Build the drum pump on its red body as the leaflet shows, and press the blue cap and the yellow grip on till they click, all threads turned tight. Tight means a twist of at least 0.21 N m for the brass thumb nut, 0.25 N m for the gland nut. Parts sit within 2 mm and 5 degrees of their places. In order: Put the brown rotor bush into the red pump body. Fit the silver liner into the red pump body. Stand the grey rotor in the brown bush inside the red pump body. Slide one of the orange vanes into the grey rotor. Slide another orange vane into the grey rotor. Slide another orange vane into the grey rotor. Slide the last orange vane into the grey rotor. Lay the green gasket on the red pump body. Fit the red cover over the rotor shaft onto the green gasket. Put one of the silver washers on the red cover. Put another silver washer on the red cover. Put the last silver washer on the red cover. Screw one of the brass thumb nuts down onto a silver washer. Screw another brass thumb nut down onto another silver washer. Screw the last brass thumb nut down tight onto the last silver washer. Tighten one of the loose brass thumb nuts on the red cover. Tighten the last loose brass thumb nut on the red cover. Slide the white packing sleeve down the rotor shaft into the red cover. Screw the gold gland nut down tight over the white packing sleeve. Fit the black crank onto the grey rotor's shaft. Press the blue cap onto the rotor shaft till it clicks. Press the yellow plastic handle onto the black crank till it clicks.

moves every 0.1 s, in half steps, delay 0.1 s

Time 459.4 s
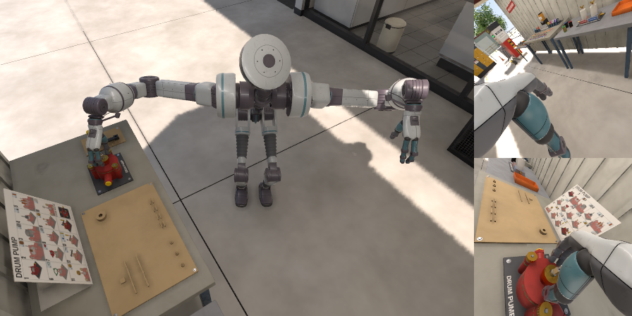C548 R332780503499600496486496401057t521519653i534596655m509597655e370767629 L674742478500600499499501600119t521514652i530370654m506370654e703763586

R500500500500462500500
R500500500500462500500
R498500500500464500500
R498500500500466500500
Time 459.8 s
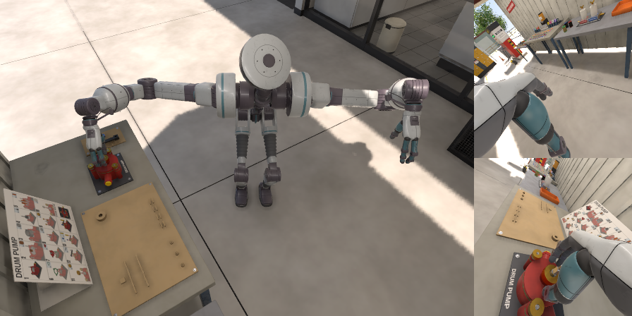C548 R332780503500600496514496401057t521519653i534596655m509597655e368767624 L674742478500600499499501600119t521514652i530370654m506370654e703763586

R500500500500466500500
R500500500502468498500e488486474
R498500500502472498500
R500500500502474500500
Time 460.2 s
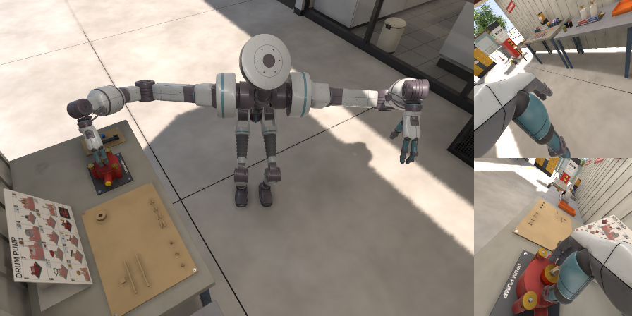C548 R332780503501600496539496408057t521519653i534596655m509597655e366766619 L674742478500600499499501600119t521514652i530370654m506370654e703763586

hold
R500500500500496500500
hold
R500500500
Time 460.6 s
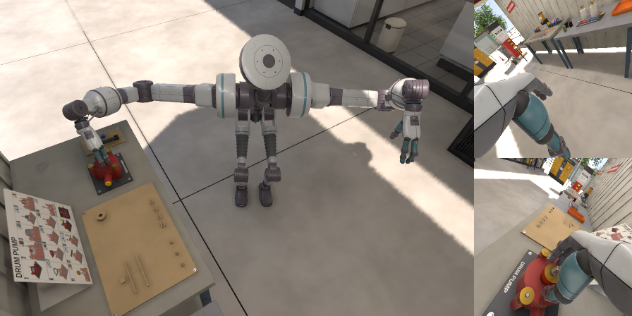C548 R332780503502600496550496413057t521519653i534596655m509597655e365765616 L674742478500600499499501600119t521514652i530370654m506370654e703763586

Rt500502500i500498500m500498500
Rt500506500i500495500m500495500
Ri500495500m500495500
Ri500495500m500495500
Rt500503500i500495500m500495500
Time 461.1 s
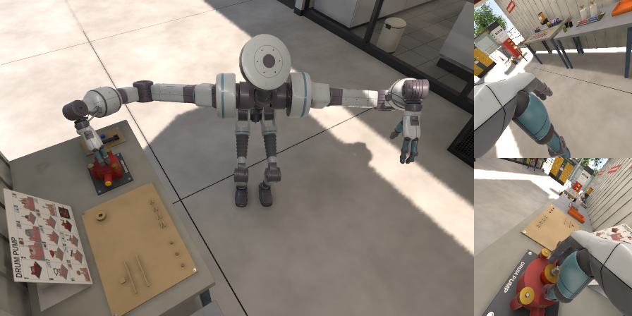C548 R332780503502600496550496413049t521524653i534592655m509593655e365765616 L674742478500600499499501600119t521514652i530370654m506370654e703763586

Rt500503500i500495500m500495500
Rt500503500i500495500m500495500
Rt500504500i500495500m500495500
Rt500504500i499500500m500499500
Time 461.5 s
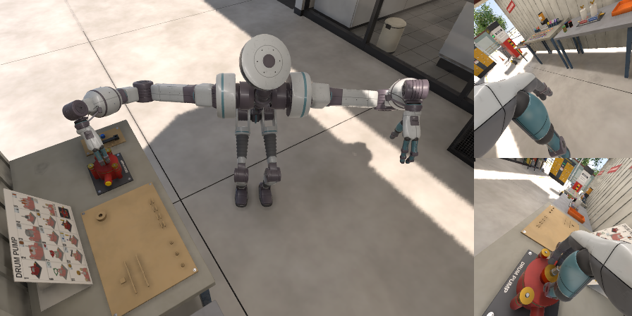C548 R332780503502600496550496413040t521527653i534587655m509588655e365765616 L674742478500600499499501600119t521514652i530370654m506370654e703763586

Rt500499500
Rt501511498i499493498m500493498
Rt502524494i499485496m499486495
Rt503534489i498480495m499482493
hold
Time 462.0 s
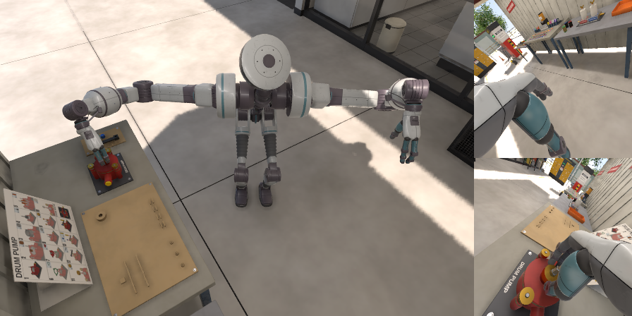C548 R332780503502600496550496413035t522530653i534586654m509585655e365765616 L674742478500600499499501600119t521514652i530370654m506370654e703763586

Rt503533489m500483494
Rt503532490i498481495
hold
R500500500500502500500
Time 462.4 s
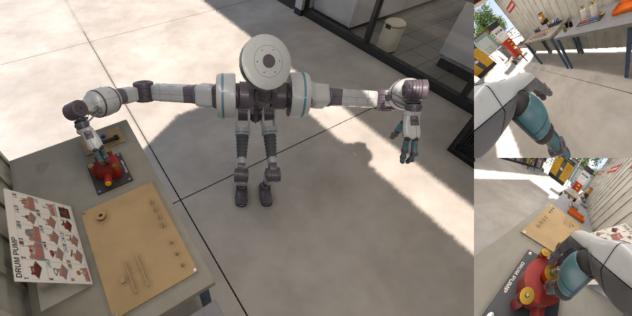C548 R332780503502600496550496413033t522531653i534585655m509584654e365765616 L674742478500600499499501600119t521514652i530370654m506370654e703763586

R500500500500516500500
R500500502500530500500
R502500502500538500500
R502500502500538500500e513500535
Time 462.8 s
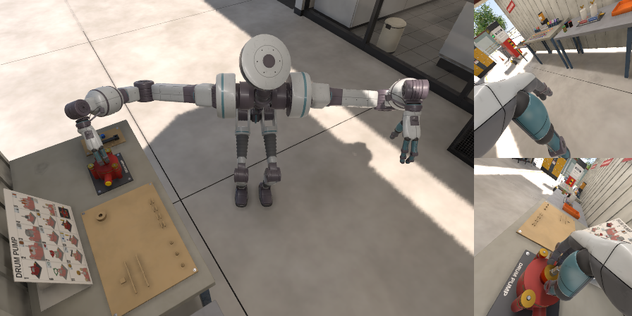C548 R332780503502600497539496408033t521531653i535584655m509584654e366766618 L674742478500600499499501600119t521514652i530370654m506370654e703763586

R500500500500538500500
R500500500498540500500
R502500500498540500500
R500500500500538500500
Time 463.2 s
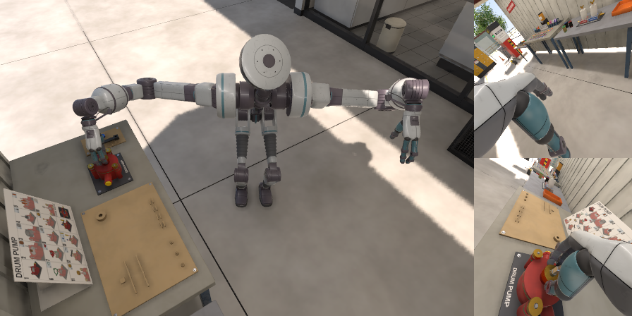C548 R332780503501600496511496401033t520531653i535584655m509584654e368767625 L674742478500600499499501600119t521514652i530370654m506370654e703763586

R500500500500538500500t506533490i496482495m499484494
R502500500500538502500
R500500500500532502500
R500500500500528500500e504488513
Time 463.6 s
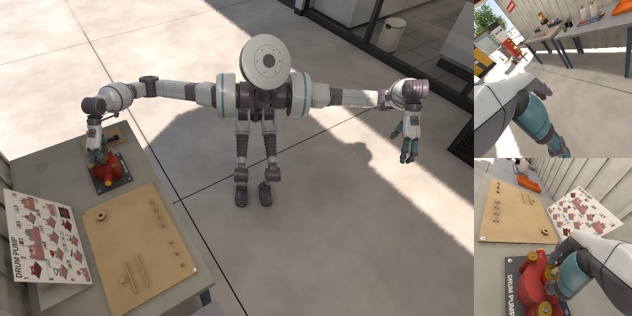C548 R332780503499600497482497402033t520531653i535584655m509584654e370766629 L674742478500600499499501600119t521514652i530370654m506370654e703763586

R500500500500526500500
R500500500500524500500
R500500500498526500500t508533489
R500500500500526502500
